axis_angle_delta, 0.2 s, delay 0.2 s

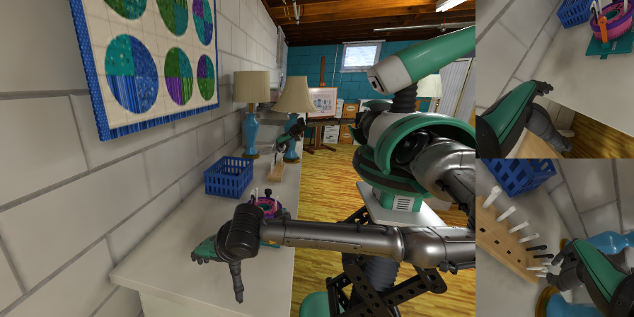R 414 -536 129, 0 -39 -92, 100 1 -1, 9, tips 15 30 124, 15 64 126, 7 44 74, -10 40 66, -21 39 59. L 445 456 136, 0 1 -100, -77 63 1, 96, tips 15 17 120, 21 -111 122, 4 -112 123, -12 -112 118, -28 -109 99. Base. Camera 303 800 548, 28 -90 -34, -96 -29 -1

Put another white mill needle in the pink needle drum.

right position: -0.1 0.1 -0.8; rotation: -0.79 -0.61 -0.05 0.1; gripper: 0.8; thumb: 0.0 0.0 0.0; index: 0.0 0.0 0.0; middle: 0.0 0.0 0.0; ring: 0.0 0.0 0.0; little: -0.1 0.0 0.0
left position: 0.0 0.0 0.0; thumb: 0.0 0.0 0.0; middle: 0.1 0.0 0.0; ring: 0.0 0.0 0.0; little: 0.0 0.0 0.0
base: 0.0 0.0 0.0
